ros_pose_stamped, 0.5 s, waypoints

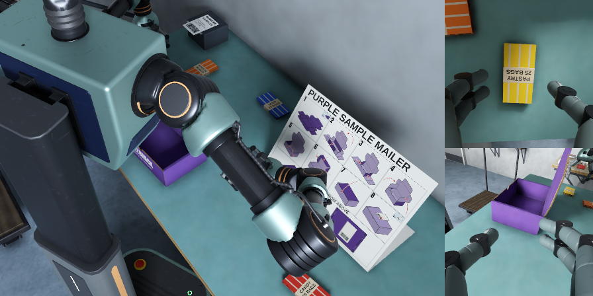R 253 -236 146, 5 94 -33, 98 1 19, 50, tips 0 -34 146, 12 33 147, -12 33 147. L 589 279 85, -10 -17 -98, -87 48 0, 72, tips 0 44 146, 12 -45 146, -12 -44 146. Base. Camera -432 -609 1150, 55 33 -77, 50 -86 0
right_pose: {position: {x: 0.2532, y: -0.2359, z: 0.1461}, orientation: {x: -0.532, y: -0.618, z: -0.458, w: 0.354}}
right_gripper: {position: 0.0498}
right_thumb: {thumb_x: 0.0000, thumb_y: -0.0341, thumb_z: 0.1458}
right_index: {index_x: 0.0115, index_y: 0.0327, index_z: 0.1466}
right_middle: {middle_x: -0.0115, middle_y: 0.0330, middle_z: 0.1465}
left_pose: {position: {x: 0.5895, y: 0.2786, z: 0.0854}, orientation: {x: 0.505, y: -0.857, z: 0.048, w: 0.084}}
left_gripper: {position: 0.0719}
left_thumb: {thumb_x: 0.0000, thumb_y: 0.0444, thumb_z: 0.1457}
left_index: {index_x: 0.0115, index_y: -0.0448, index_z: 0.1465}
left_middle: {middle_x: -0.0115, middle_y: -0.0444, middle_z: 0.1463}
base: {forward: 0.0000, left: 0.0000, turn_left: 0.000}

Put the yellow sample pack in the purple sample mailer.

right_pose: {position: {x: 0.2530, y: -0.2360, z: 0.1462}, orientation: {x: -0.532, y: -0.618, z: -0.458, w: 0.354}}
right_thumb: {thumb_x: 0.0000, thumb_y: -0.0342, thumb_z: 0.1458}
right_index: {index_x: 0.0115, index_y: 0.0329, index_z: 0.1466}
right_middle: {middle_x: -0.0115, middle_y: 0.0333, middle_z: 0.1465}
left_pose: {position: {x: 0.5897, y: 0.2779, z: 0.0161}, orientation: {x: 0.505, y: -0.858, z: 0.049, w: 0.083}}
left_gripper: {position: 0.0718}
left_thumb: {thumb_x: 0.0000, thumb_y: 0.0451, thumb_z: 0.1454}
left_index: {index_x: 0.0115, index_y: -0.0443, index_z: 0.1465}
left_middle: {middle_x: -0.0115, middle_y: -0.0438, middle_z: 0.1463}
base: {forward: 0.0000, left: 0.0002, turn_left: 0.000}
